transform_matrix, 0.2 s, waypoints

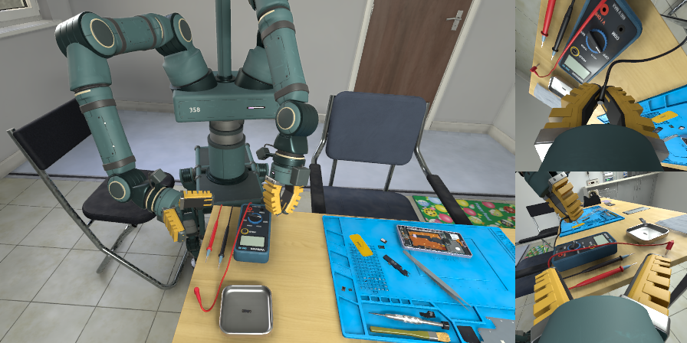R 651 -118 807, 51 84 -18, 85 -52 0, 87. L 683 57 844, 31 -19 -93, -26 92 -28, 2. Camera 1156 -97 1272, -81 17 -56, 18 98 4
right matrix: 0.091 0.855 0.511 0.651 0.152 -0.519 0.841 -0.118 0.984 0.001 -0.178 0.807; gripper: 0.087
left matrix: -0.912 -0.263 0.314 0.683 -0.331 0.925 -0.189 0.057 -0.241 -0.276 -0.931 0.844; gripper: 0.002

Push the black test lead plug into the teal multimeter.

right matrix: 0.093 0.854 0.512 0.651 0.153 -0.520 0.840 -0.118 0.984 0.000 -0.178 0.807
left matrix: -0.952 -0.124 0.280 0.667 -0.184 0.963 -0.199 0.054 -0.245 -0.241 -0.939 0.844; gripper: 0.000
